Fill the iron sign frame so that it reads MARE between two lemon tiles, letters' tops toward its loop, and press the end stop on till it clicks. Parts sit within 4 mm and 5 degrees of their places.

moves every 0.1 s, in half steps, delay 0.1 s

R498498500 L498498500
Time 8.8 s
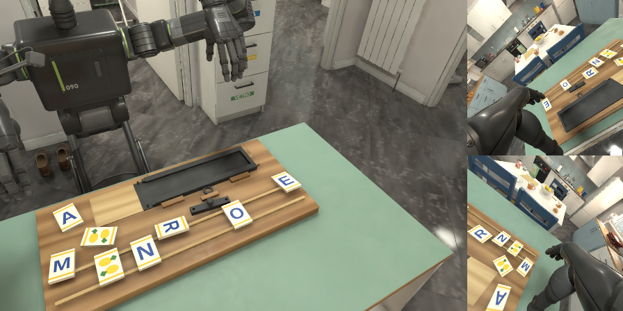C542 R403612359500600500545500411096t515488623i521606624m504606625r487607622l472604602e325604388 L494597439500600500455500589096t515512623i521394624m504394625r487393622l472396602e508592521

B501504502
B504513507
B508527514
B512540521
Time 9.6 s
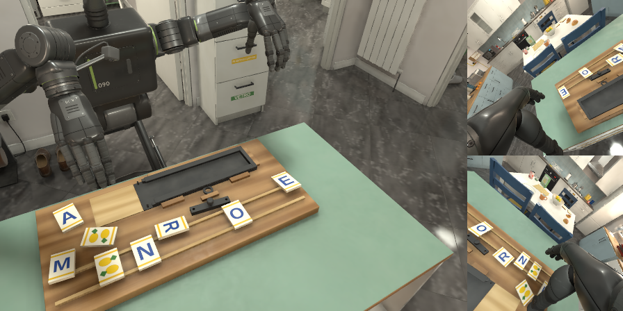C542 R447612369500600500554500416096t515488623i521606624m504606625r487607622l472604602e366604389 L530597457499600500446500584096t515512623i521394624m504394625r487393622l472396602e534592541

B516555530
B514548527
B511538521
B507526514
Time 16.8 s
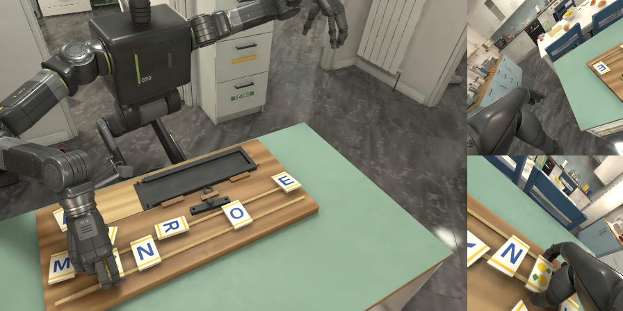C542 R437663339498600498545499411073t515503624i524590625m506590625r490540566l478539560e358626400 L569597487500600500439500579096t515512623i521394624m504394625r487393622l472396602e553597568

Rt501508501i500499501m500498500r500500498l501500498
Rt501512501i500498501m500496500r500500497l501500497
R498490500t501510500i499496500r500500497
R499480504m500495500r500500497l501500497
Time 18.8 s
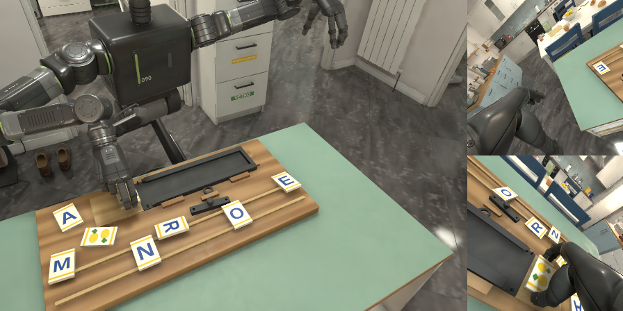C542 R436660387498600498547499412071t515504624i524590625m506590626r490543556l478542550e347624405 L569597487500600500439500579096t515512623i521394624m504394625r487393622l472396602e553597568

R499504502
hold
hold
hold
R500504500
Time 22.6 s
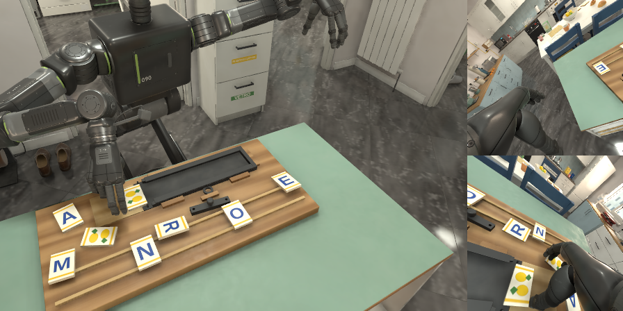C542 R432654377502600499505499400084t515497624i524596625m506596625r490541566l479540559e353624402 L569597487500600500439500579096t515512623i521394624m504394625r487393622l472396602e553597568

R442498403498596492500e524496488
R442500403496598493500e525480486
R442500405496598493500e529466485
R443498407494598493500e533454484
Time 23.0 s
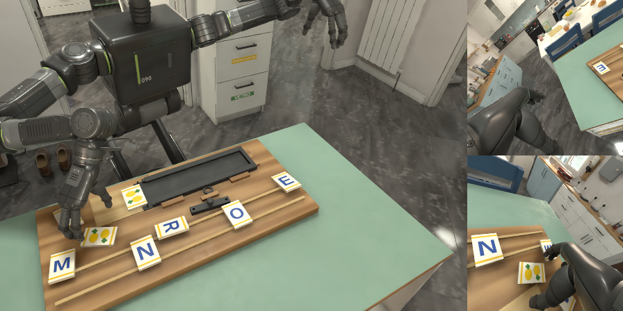C542 R421654358506600496443500418084t515497624i524596625m506596625r490541566l479540559e358621399 L569597487500600500439500579096t515512623i521394624m504394625r487393622l472396602e553597568

R447500416493588496500e534454486
R456506428493574498500e537462485
R469510450493554498500e532476488
R480512468496534499500e521488493
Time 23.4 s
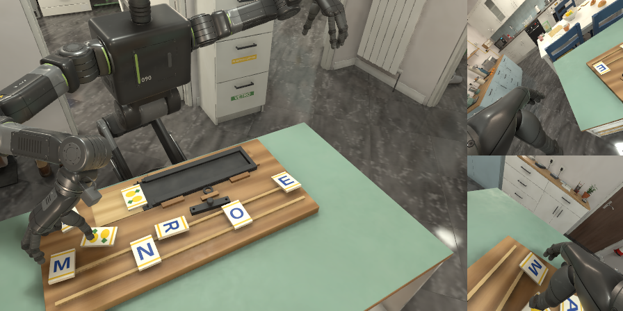C542 R413656343505599490410500456084t515497624i524596625m506596625r490541566l479540559e364614396 L569597487500600500439500579096t515512623i521394624m504394625r487393622l472396602e553597568

R488510482496520499500e512492497
R492508492498510500500e508492498
R495504497
R498502499500502500500
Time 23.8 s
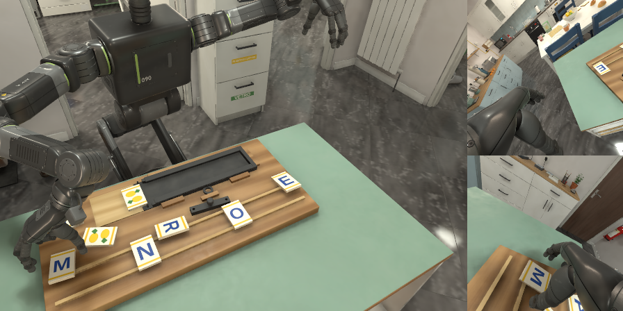C542 R411658341504599488406500465084t515497624i524596625m506596625r490541566l479540559e366613396 L569597487500600500439500579096t515512623i521394624m504394625r487393622l472396602e553597568

hold
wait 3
R499498502
Rt500506500i500494500m500494500
R499502502t500512500i500488500m500489500
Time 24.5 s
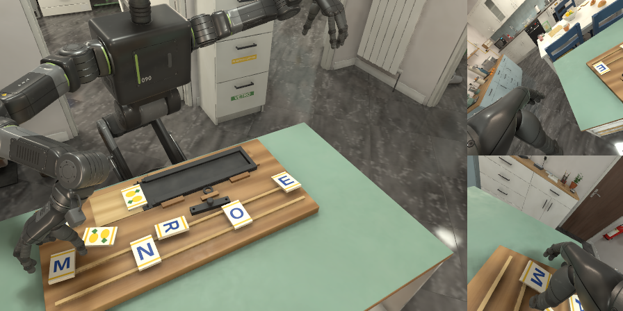C542 R411658340504599488406500466082t515498624i524595625m506595625r490541566l479540559e366613396 L569597487500600500439500579096t515512623i521394624m504394625r487393622l472396602e553597568

R499504502t500506500i500498500m500497500
R500506502500498498500t500506500i500497500m500498500r500500499
R500506502t500502500i500497500m500498500r500499500
R499506502t500504500m500495500
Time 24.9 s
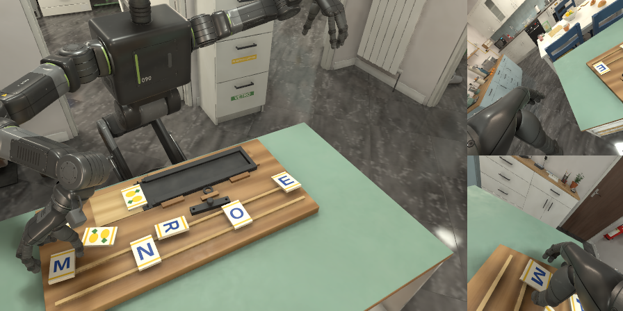C542 R411659340505599487406500465066t515507624i524588625m506589625r490540566l479540559e366613396 L569597487500600500439500579096t515512623i521394624m504394625r487393622l472396602e553597568

R499506502i500496500m500495500
R499506502t500504500m500499500r500500499
R500506502t500501500m500498500r500501500
R500508502
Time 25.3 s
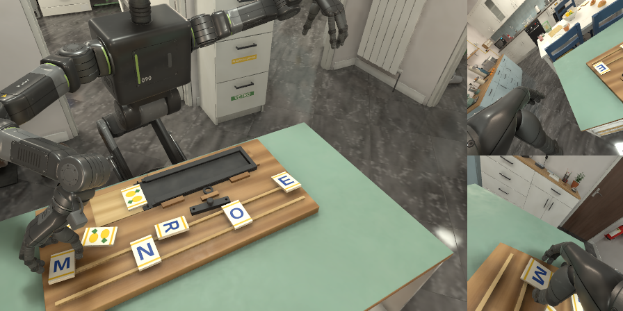C542 R411661341505599488406500465059t515511624i524584625m506585625r490540566l479540559e365614396 L569597487500600500439500579096t515512623i521394624m504394625r487393622l472396602e553597568

R500512502t500499500
R500514500
R500510500
R498504500
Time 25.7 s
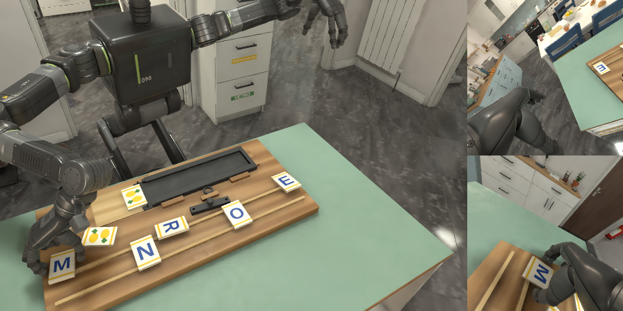C542 R412664340505599487406500465059t515510624i524584625m506584625r490540566l479540559e366615396 L569597487500600500439500579096t515512623i521394624m504394625r487393622l472396602e553597568

hold
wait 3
Rt500503500i500497500m500497500
Rt500505500i500495500m500495500
Rt500505500i500495500m500495500
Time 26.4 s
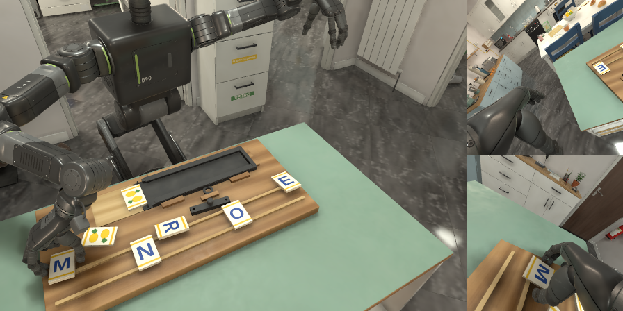C542 R411664340505599488406500465054t515512624i524581625m506581625r490540566l479540559e366615396 L569597487500600500439500579096t515512623i521394624m504394625r487393622l472396602e553597568

Rt500504500i500495500m500495500
Rt500504500i500495500m500495500
Rt500499500i500495500m500498500
Rt500503500i500499500
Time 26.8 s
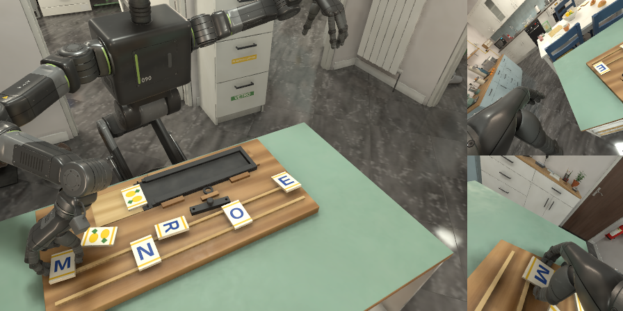C542 R411664340505599488406500465048t515514624i524576625m506577626r490540566l479540559e366615396 L569597487500600500439500579096t515512623i521394624m504394625r487393622l472396602e553597568

Rt501507499i500499500m500498499r500500497l500500498
Rt501508499
R499488502t501508499i500497499m500496499r500500497l500500497
R499476504500502500500r500500497
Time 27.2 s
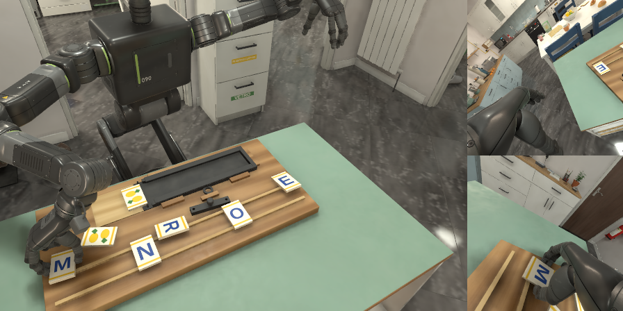C542 R411664340505599488406500465047t515516624i524577625m506577625r490540563l479540557e366615396 L569597487500600500439500579096t515512623i521394624m504394625r487393622l472396602e553597568

R503460514500510500500r500500497l501501498e508474498
R509450527502522500500t500506500r500500497l501501498e516454498
R516456550502542500500e536430495
R521470569504560501500r500501498l500500498e547416499
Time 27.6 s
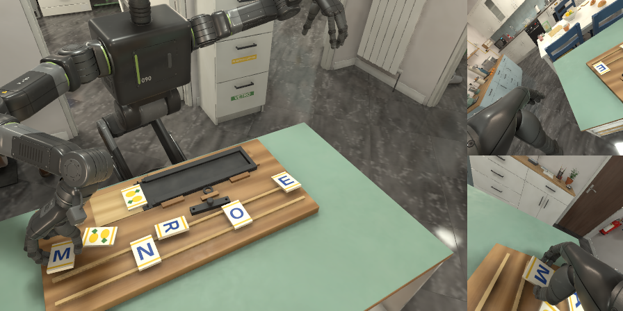C542 R413656345504599488402501479047t515515625i524577625m506577625r490540560l479541554e368607396 L569596487500600500439500579096t515512623i521394624m504394625r487393622l472396602e553597568

R523484579504576501500e556414501
R522490581504586501500e557428505 Le500498498
R521494579504594499500e549446507
R518498574506594499500e535474502
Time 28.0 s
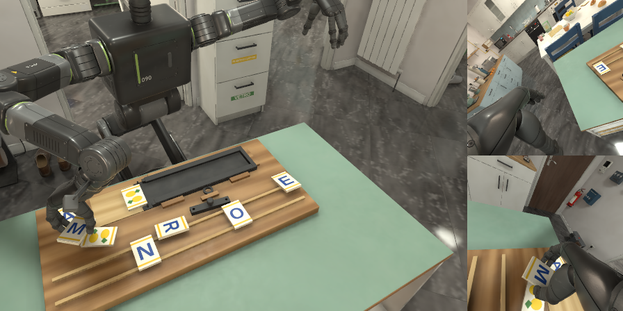C542 R417654361497599489406501533047t515515625i524577625m506577625r490541559l479540553e379593396 L569597487500600500439500579096t515512623i521394624m504394625r487393622l472396602e553597568

R517496564506594499500e515494501
R514500556505594497500e498506499
R512500549505594497500
R510500541505594495500
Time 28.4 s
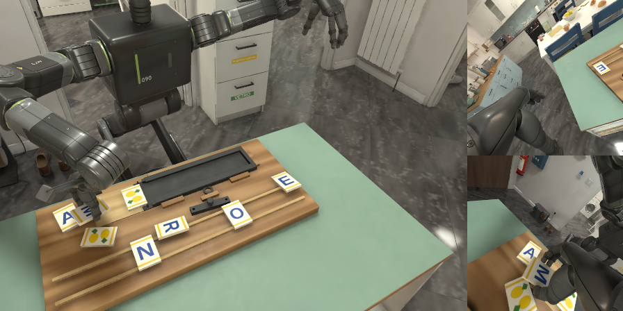C542 R420654372493600495443500582047t515515625i524577625m506577625r490541559l479540553e379592396 L569597487500600500439500579096t515512623i521394624m504394625r487393622l472396602e553597568

R508498535503596495500
R505500530503596495500
R504500526501596494500e428508515
R503500520501594494500e422512519
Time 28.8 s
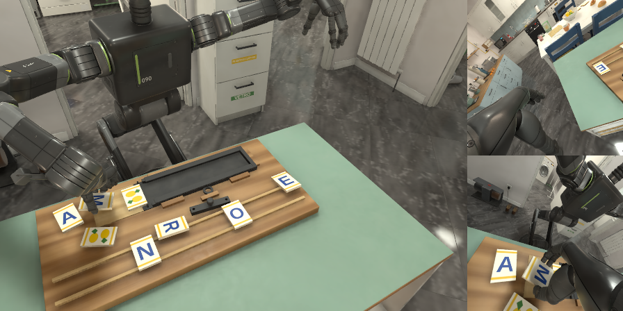C542 R422654378494600500502500600047t515515625i524577625m506577625r490541559l479540553e368594398 L569597487500600500439500579096t515512623i521394624m504394625r487393622l472396602e553597568

R501498514501596494500e411528524
R500500510501594494500e407534531
R499504506499592494500
R499508504497586495500
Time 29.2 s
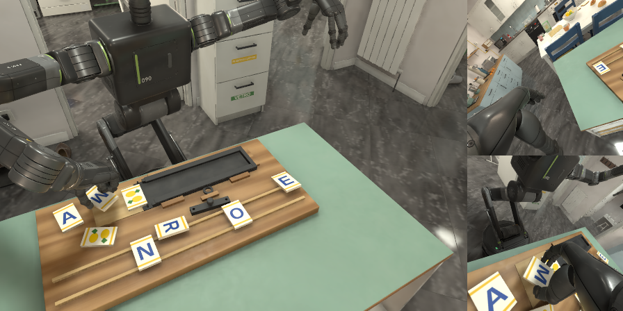C542 R423654380498600502561499580047t515515625i524577625m506577625r490541559l479540553e351599403 L569597487500600500439500579096t515512623i521394624m504394625r487393622l472396602e553597568

R499516504497572497500
R499522504497552497500
R499524502500532498500
R498522500500518498500
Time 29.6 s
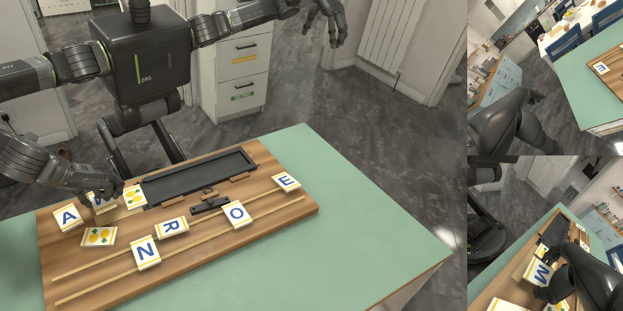C542 R423658381500600501586499551047t515515625i524577625m506577625r490541559l479540553e341604409 L569597487500600500439500579096t515512623i521394624m504394625r487393622l472396602e553597568

R500516500500510498500
R500510500
R498506500
hold
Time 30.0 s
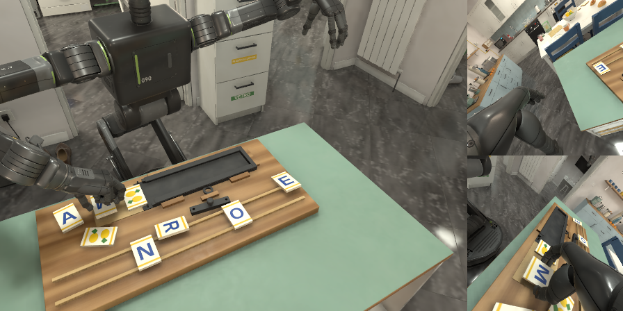C542 R423661381501600501588499547047t515515625i524577625m506577625r490541559l479540553e340605409 L569597487500600500439500579096t515512623i521394624m504394625r487393622l472396602e553597568

hold
hold
R500504502498502500500
R502512501
R514514507e504508493
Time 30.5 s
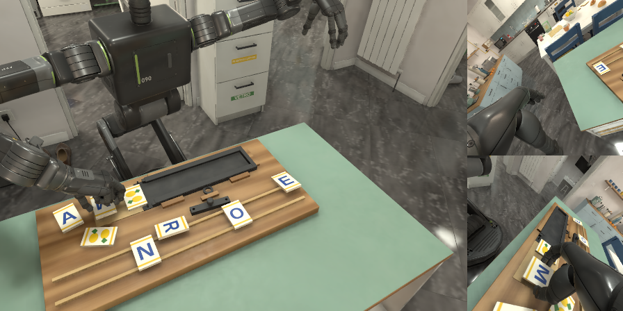C542 R423662381501600500589499546047t515515625i524577625m506577625r490541559l479540553e340606409 L569597487500600500439500579096t515512623i521394624m504394625r487393622l472396602e553597568

R526508514e512504489
R536502520e516500488
R538500522
R538500522
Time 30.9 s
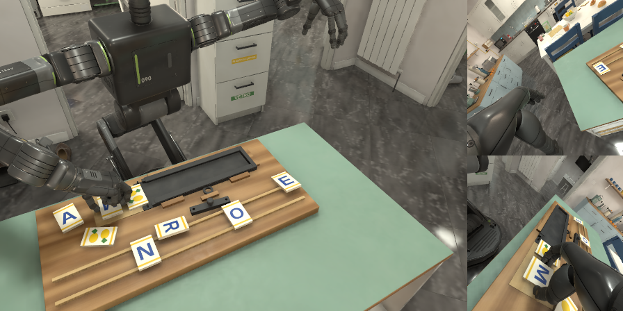C542 R428664383501600500589499546047t515515625i524576625m506576625r490541559l479540553e343606407 L569597487500600500439500579096t515512623i521394624m504394625r487393622l472396602e553597568

R538498522
R538500522
R536500520
R529498518
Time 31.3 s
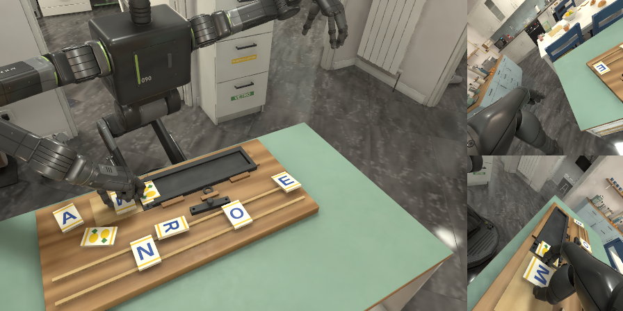C542 R435664387501600500589499546047t515515625i524576625m506576625r490541559l479540553e347604405 L569597487500600500439500579096t515512623i521394624m504394625r487393622l472396602e553597568

R522498515
R513498509
hold
hold
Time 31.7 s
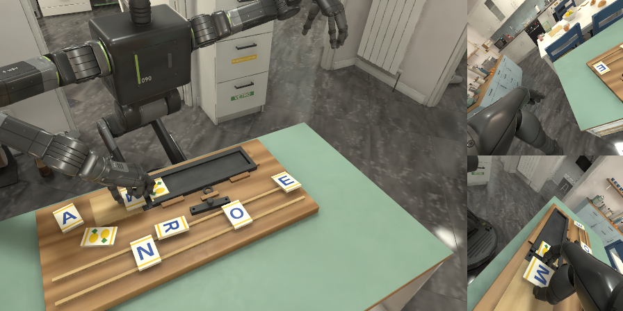C542 R439664389501600500589500546047t515515625i524576625m506576625r490541559l479540553e349604404 L569597487500600500439500579096t515512623i521394624m504394625r487393622l472396602e553597568

hold
R500500500t500504499i500499500m500499500
Rt500499500i500499500m500499500
R500500502i500501500m500501500
Rt500498500i500502500m500502500
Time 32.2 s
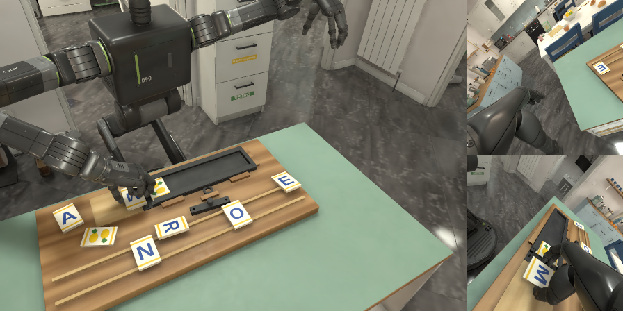C542 R440664389501600500589499546048t515513625i524576625m506576625r490541559l479540553e349604404 L569597487500600500439500579096t515512623i521394624m504394625r487393622l472396602e553597568

Rt500498500i500503500m500503500
Rt500497500i500503500m500503500
Rt500491500i500508500m500511500r500500502l500500502
Rt500484499i500513500m500515500r500498503l500499504
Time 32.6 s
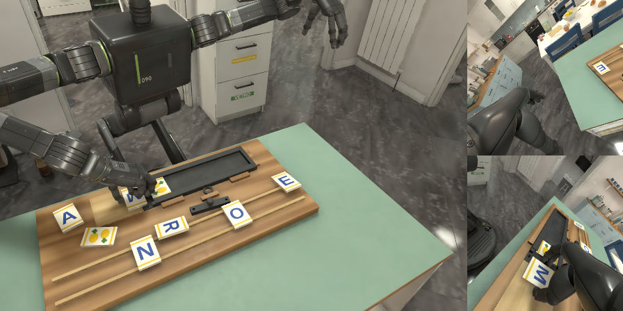C542 R440664389501600500589499546056t515511625i524581625m506581625r490541559l479540553e349604404 L569597487500600500439500579096t515512623i521394624m504394625r487393622l472396602e553597568

Rt500480499i500515501m500515500r500498503
Rt500484499m500510500r500499503l500499504
R500498500t500497500m500507500
Rt500505501m500504500r500500502
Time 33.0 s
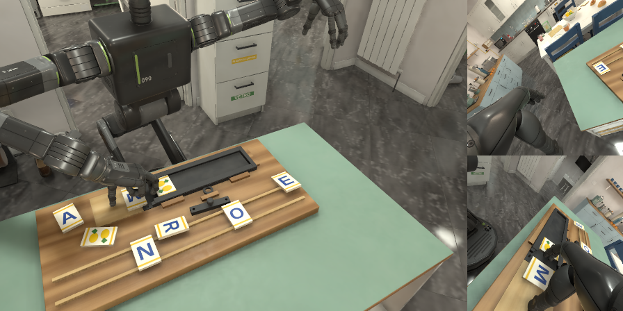C542 R440664389501600500589499546091t515491624i524596626m506596625r490539563l478539558e349604404 L569597487500600500439500579096t515512623i521394624m504394625r487393622l472396602e553597568

Rm501503500r500500502
Rt500503500m501500500
R499492502m500499500r500501501l501500501
R499484502m500498500r500501501
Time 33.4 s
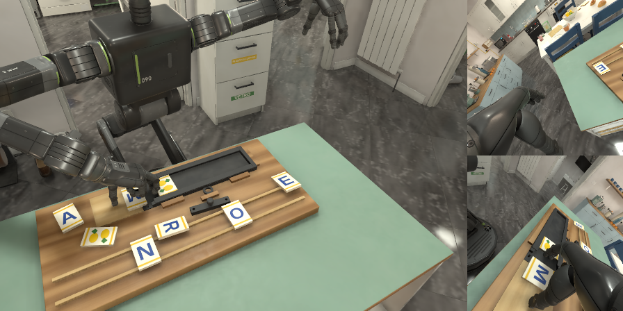C542 R440664389501600500589499546085t515497625i524596626m507598625r490540565l479539559e349604404 L569597487500600500439500579096t515512623i521394624m504394625r487393622l472396602e553597568

R494470499500494500500
R485454496500482500500m500499500
R468450487500460500500
R452462479500436500500
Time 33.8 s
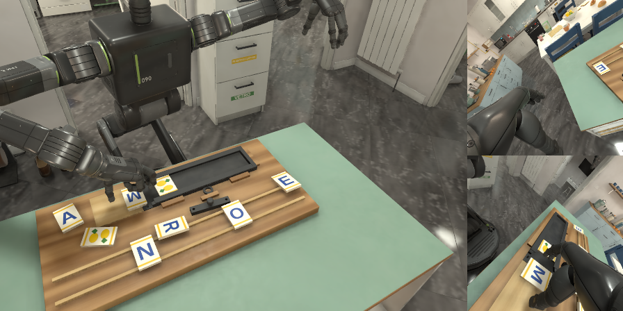C542 R437656388501600500582499557084t515497624i524596626m507596625r490540566l479539560e349602404 L569597487500600500439500579096t515512623i521394624m504394625r487393622l472396602e553597568

R438480474500418500500e532488486
R431492471500410500500
R431496471500408500500
R429500472500406500500
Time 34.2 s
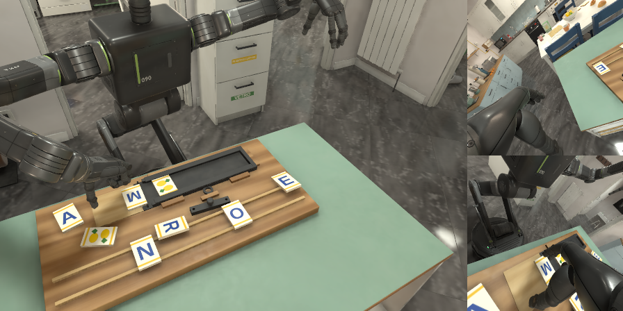C542 R425654383502600500539499592084t515497624i524596626m506596625r490540566l479539560e355601401 L569597487500600500439500579096t515512623i521394624m504394625r487393622l472396602e553597568

R429500472500406500500
R429500472500406500500
R431502471500408500500e521494493
R434504473498414500500e514478499 Le500500500
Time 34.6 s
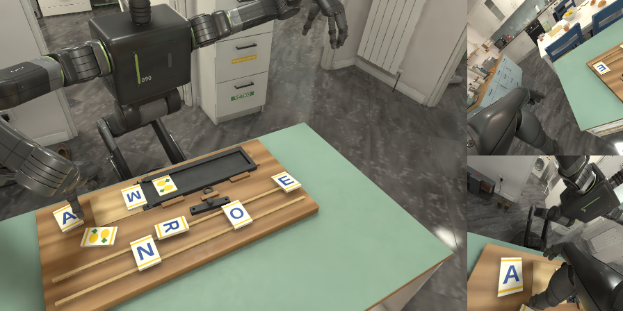C542 R412654377503600502478499598084t515497624i524596626m506596625r490540566l479539560e360601399 L569597487500600500439500579096t515512623i521394624m504394625r487393622l472396602e553597568

R443510477499426502500e509468504
R457518484499444502500e503482503
R471522491500462502500e500494502
R482520494500478502500
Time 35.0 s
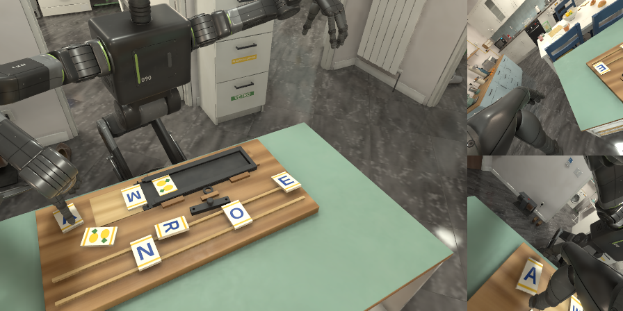C542 R403657373502600502442499581084t515497624i524596626m506596625r490540566l479539560e361598400 L569597487500600500439500579096t515512623i521394624m504394625r487393622l472396602e553597568

R491514496500490500500
R496512501500496500500
R497506503498498500500
R498502500
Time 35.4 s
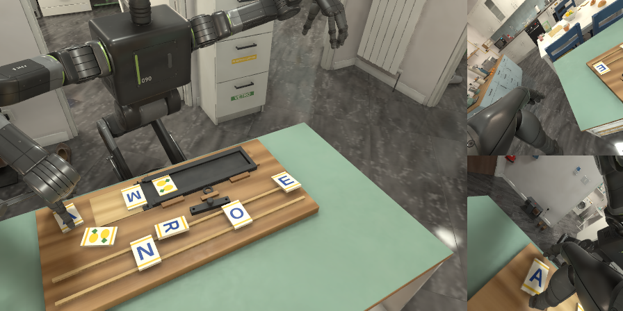C542 R402660373502600503438499578084t515497624i524596626m506596625r490540566l479539560e361598399 L569597487500600500439500579096t515512623i521394624m504394625r487393622l472396602e553597568

hold
hold
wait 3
R499496504
hold
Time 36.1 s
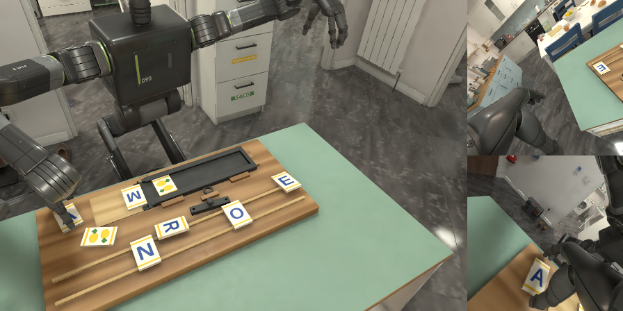C542 R402660373501600502437499578084t515497624i524596626m506596625r490540566l479539560e361598399 L569597487500600500439500579096t515512623i521394624m504394625r487393622l472396602e553597568

hold
hold
R500504502
R501512504502498500500
R501518504
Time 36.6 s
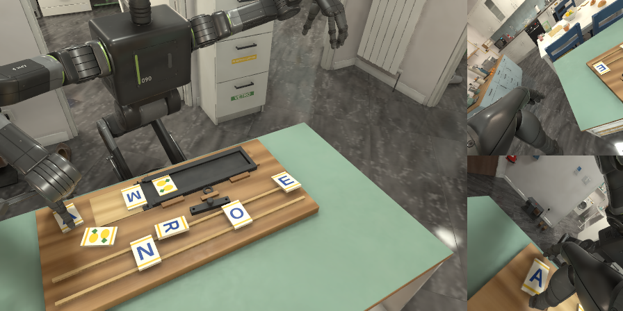C542 R402661373502600502437499578084t515497624i524596626m506596625r490540566l479539560e361598399 L569597487500600500439500579096t515512623i521394624m504394625r487393622l472396602e553597568

R500520502
R499518502
R499514502
R499508502
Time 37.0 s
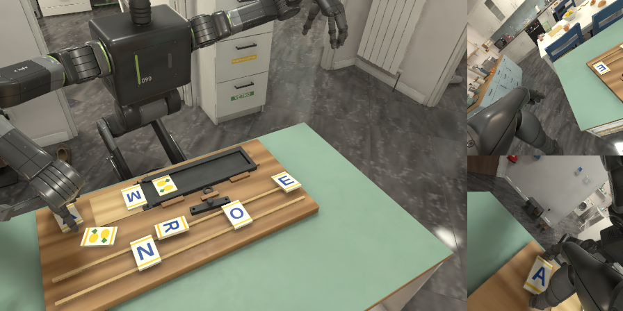C542 R402665373502600503437499577084t515497624i524596626m506596625r490540566l479539560e361600399 L569597487500600500439500579096t515512623i521394624m504394625r487393622l472396602e553597568

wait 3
Rt500505500i500497499m500495500
hold
Rt500506500i500497499
Rt500507500i500494500m500494500
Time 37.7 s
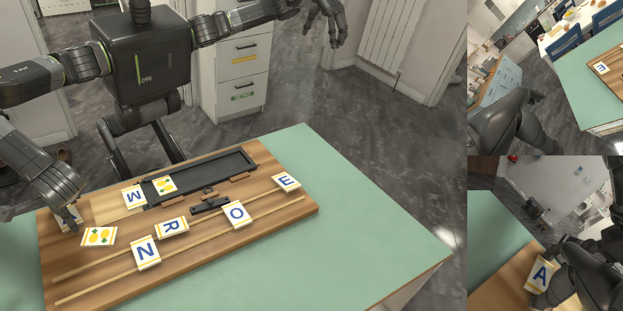C542 R402665373502600503437499577081t515498624i524593625m507595625r490540566l479539560e361600399 L569597487500600500439500579096t515512623i521394624m504394625r487393622l472396602e553597568

Rt500507500i500493500
Rt500508500i500493500
Rt500508500i500499500m500495500
Rt500503500m500495500
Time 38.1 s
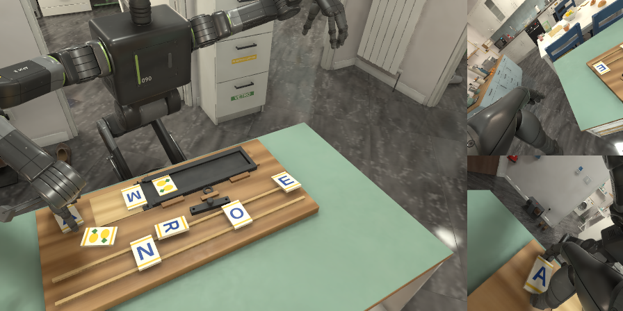C542 R402665373502600503437499577074t515501624i524588625m507591625r490540566l479539560e361600399 L569597487500600500439500579096t515512623i521394624m504394625r487393622l472396602e553597568

Rt500502501m500495501
Rm500495501
Rt500505500i500497500m500499500
Rt500510501i499495501m500498500r500500499l500500499
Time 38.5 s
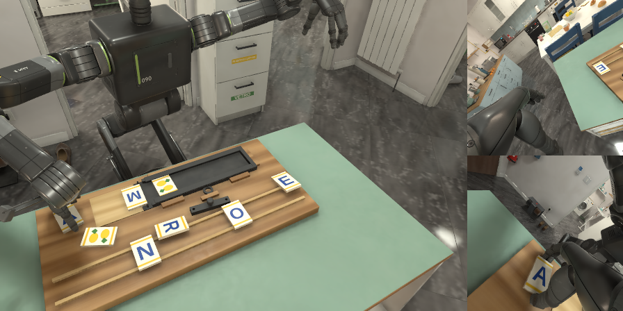C542 R402665374502600503437499577073t515501624i524588625m507589625r490540566l479539560e361600399 L569597487500600500439500579096t515512623i521394624m504394625r487393622l472396602e553597568

Rt500514500i499494500m500497499r500500497l500500497
Rm500496500
R499498502t500512500r500500497l501500497
R499488502r500500497l501501497
R500474502500490500500
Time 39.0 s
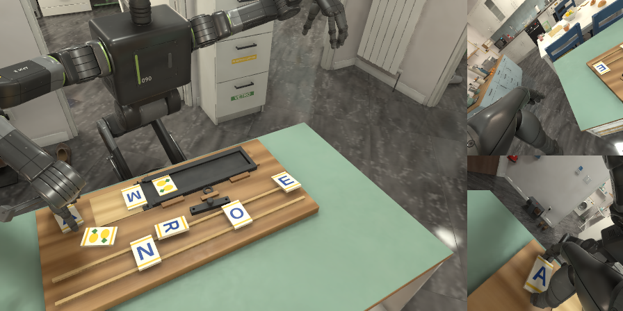C542 R402665373502600503437499577071t515503624i524588625m507589625r491540562l479539556e361600399 L569597487500600500439500579096t515512623i521394624m504394625r487393622l472396602e553597568

R505458503500474500500r500500497l500500498
R514458507500452500500r500500497l500500498e515468503
R521468509500430500500e521466501
R525484510500414500500r499501498l500501498e521470501
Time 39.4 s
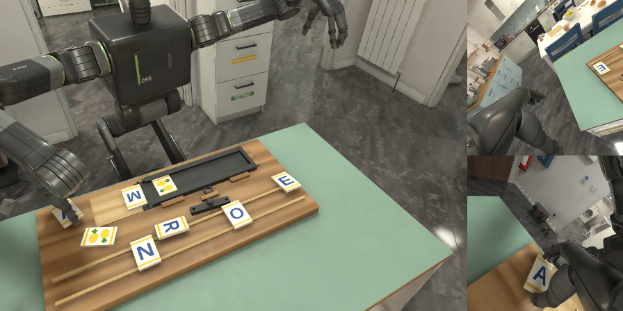C542 R404658374501600503422499562071t515503624i524588625m507589625r491540559l479540553e363595399 L569597487500600500439500579096t515512623i521394624m504394625r487393622l472396602e553597568

R526492512500408502500
R526496512500408500500
R527496510500408500500t501511501m499496500r500501499l500501499
R525498510500406500500e493488506
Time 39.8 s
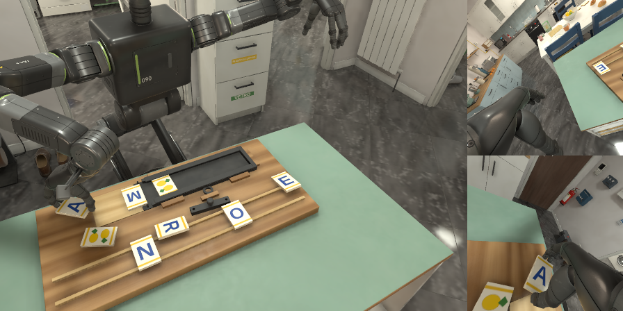C542 R409657376499600503400499505071t515503624i524588625m507589625r490541557l479541552e365592400 L569597487500600500439500579096t515512623i521394624m504394625r487393622l472396602e553597568

R528498512500406500500e487490507
R528498512500406500500t501511500r500501499e478492510
R526500512500406500500e468498512
R525498510500406498500
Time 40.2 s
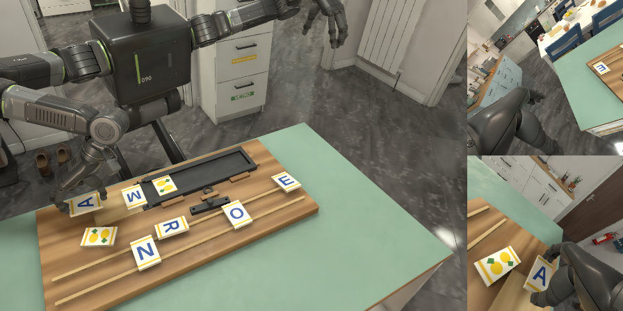C542 R415657378497600502417499445071t515503625i523588625m506589625r490542556l478542551e361591401 L569597487500600500439500579096t515512623i521394624m504394625r487393622l472396602e553597568

R526498512500406498500
R526498512500406500500
R526498512500406500500e439538521
R525498510500406500500e434550524
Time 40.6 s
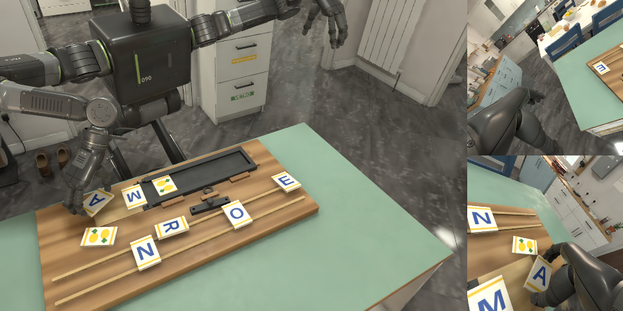C542 R420657380496600500466499406071t515503624i523588625m506589625r490542556l478542551e351595405 L569597487500600500439500579096t515512623i521394624m504394625r487393622l472396602e553597568

R525500510500406498500e433560529
R523504509500416498500
R516510508500432498500
R512512505500450500500
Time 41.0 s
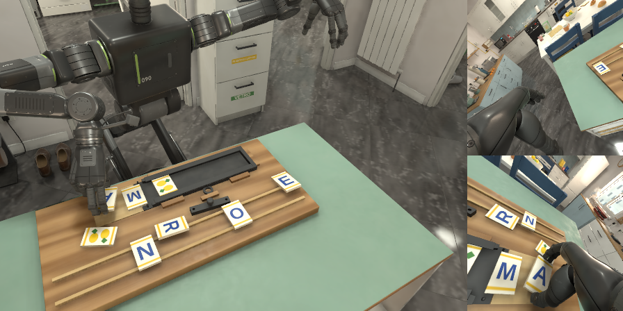C542 R425658382497600498525499403071t515503624i523588625m506589625r490542556l478542551e340604410 L569597487500600500439500579096t515512623i521394624m504394625r487393622l472396602e553597568

R507514504502466500500
R504512501501482498500
R502512501501490498500
R500508502
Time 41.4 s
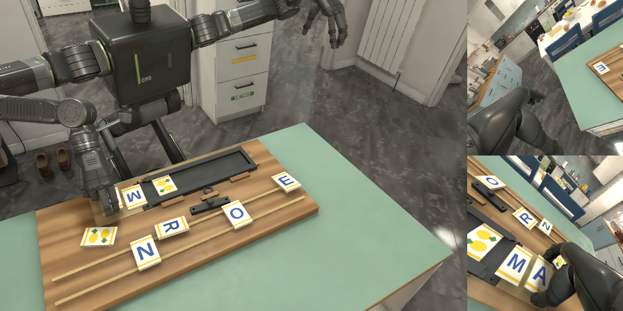C542 R427660382498600498545499411071t515503624i523588625m506589625r490542556l478542551e337607411 L569597487500600500439500579096t515512623i521394624m504394625r487393622l472396602e553597568

R500502502500498500500
Rt499511500r500501500
R500498500
hold
